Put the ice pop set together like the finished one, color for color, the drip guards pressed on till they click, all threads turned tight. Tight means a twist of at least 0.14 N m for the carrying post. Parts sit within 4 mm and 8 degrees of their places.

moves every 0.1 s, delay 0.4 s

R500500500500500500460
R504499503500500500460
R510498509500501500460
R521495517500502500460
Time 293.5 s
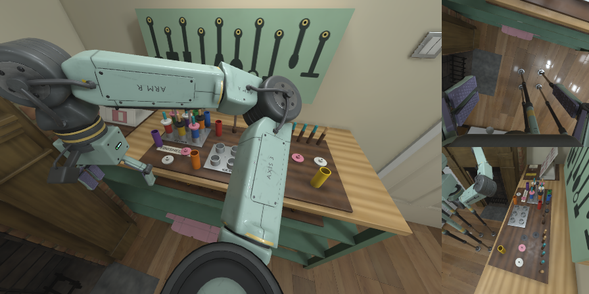C543 R444575300500600500600500498120e528537323 E501543

R533493526500503500460
R542491530500504500460
R547490530500505500467e545506478
R548490527500504499500e547496468
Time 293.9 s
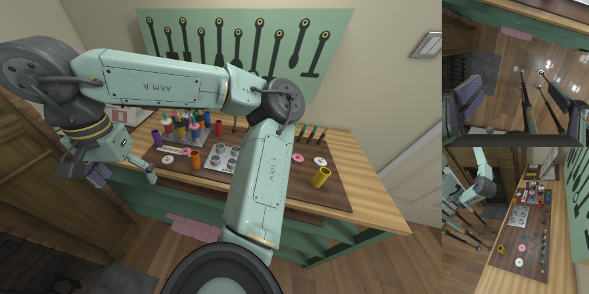C543 R447574302500600500600500498104e530538322 E501543

R551489525501504499500e546491460
R551490522500504499500e540496463
R553489521500505499500e537495460
R553489518500505500500e533497461
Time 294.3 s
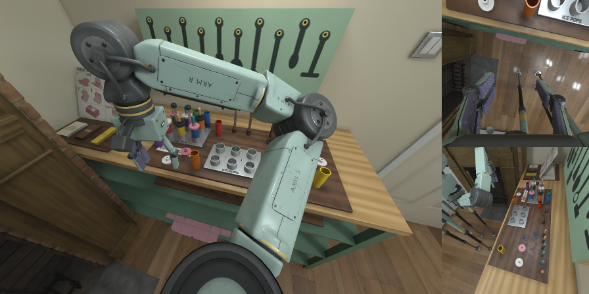C543 R464570315499600500600501492068e546543317 E501543

R551490514501504500500e528495459
R543492510501503499500e521497467
R530495506500502499500e512496476
R517497504e506495485
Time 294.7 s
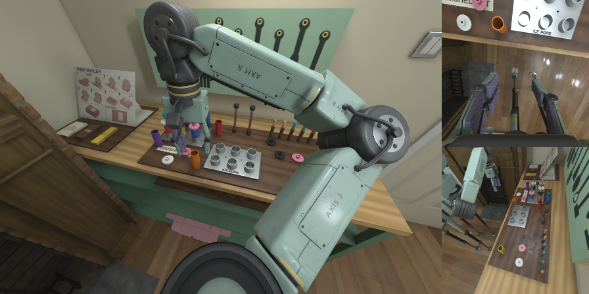C543 R486566324500600500599500485058e564541301 E501543

hold
hold
hold
hold
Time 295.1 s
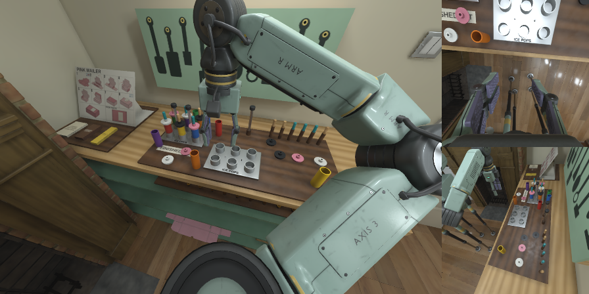C543 R502563327499600500598501481058e573540287 E501543

B502502496
B506506487
B513513473
B520519459
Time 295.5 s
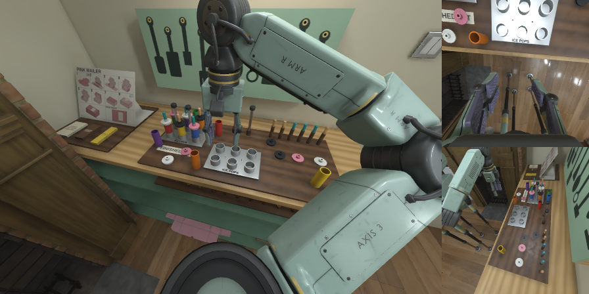C543 R503563328500600500598500482058e574539285 E501543

B525525447
B529528439
B533532431
B536533428
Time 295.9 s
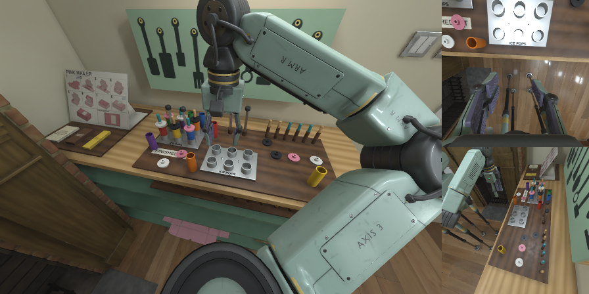C543 R503563328500600500598500482058e573539286 E501543

B537534425
B536533426
B534531430
B531529436
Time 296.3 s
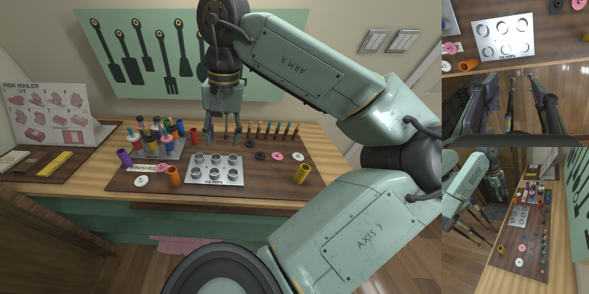C543 R503563328500600500598500482058e573539286 E501543

B526525446
B520520457
B514513470
B508507483
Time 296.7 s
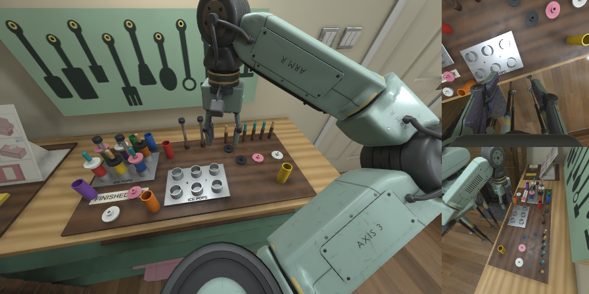C543 R503563328500600500598500482058e573539286 E501543

hold
hold
hold
hold
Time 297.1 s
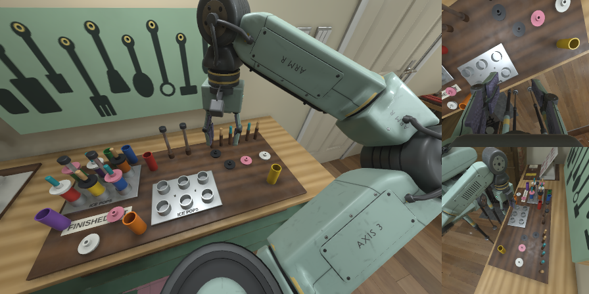C543 R503563328500600500598500482058e573539286 E501543

hold
hold
E502501
E519507
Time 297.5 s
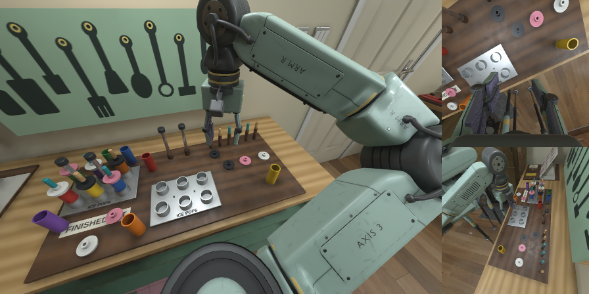C543 R503563328500600500598500482058e574539286 E501543

E548517
E577527
E591532
E582529
E554519
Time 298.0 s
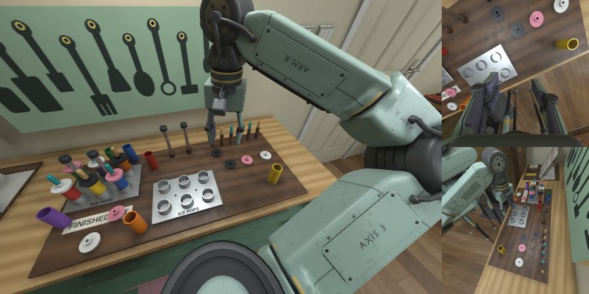C544 R506563328500600500598500478058e575539283 E503544

hold
hold
hold
hold
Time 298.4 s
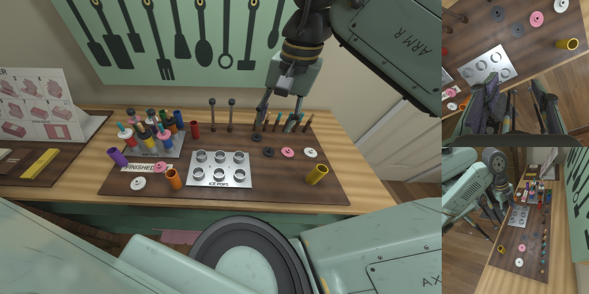C551 R540560322500600500584500446058e589537257 E522551

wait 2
R505499499
R511500497e501502492
R522508493e500500476
R533517491e502504467
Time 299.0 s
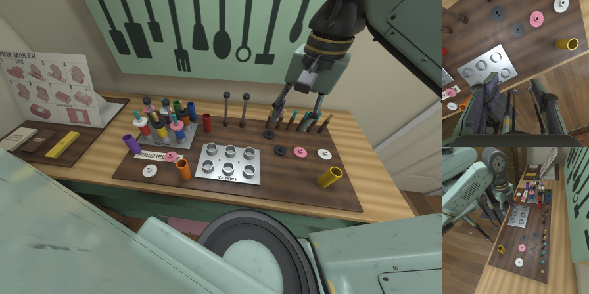C552 R545560320500600500581500441058e591536252 E526552

R540524489e501506462
R541527488e502512465
R542529487e500512466
R543529488e498510468
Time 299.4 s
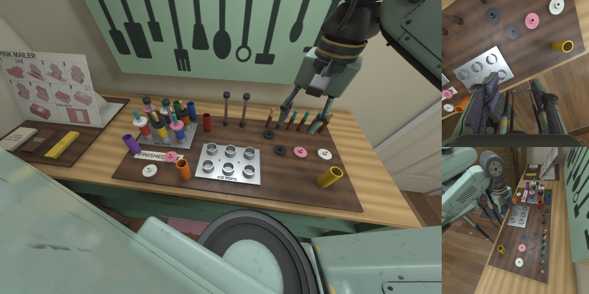C552 R552562318500600500581500441058e591536247 E526552

R543529488500500499500e500515472
R542528488e498511475
R541528489e495504477
R538527489e497508481
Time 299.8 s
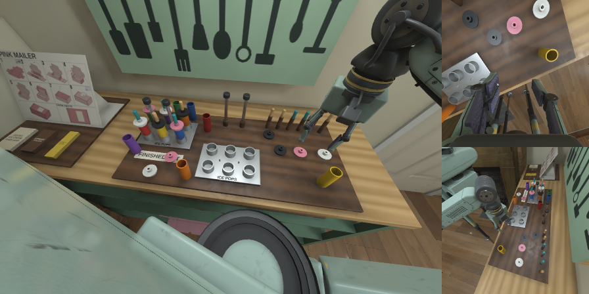C552 R569573313499600500581501441058e592541232 E526552

R527520492e500511489
R517514496
R508507498
hold
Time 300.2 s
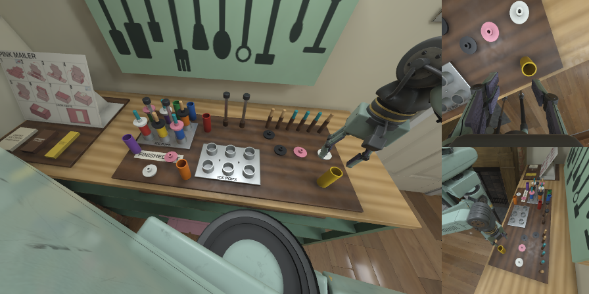C552 R587585308500600500581500441058e591545221 E526552

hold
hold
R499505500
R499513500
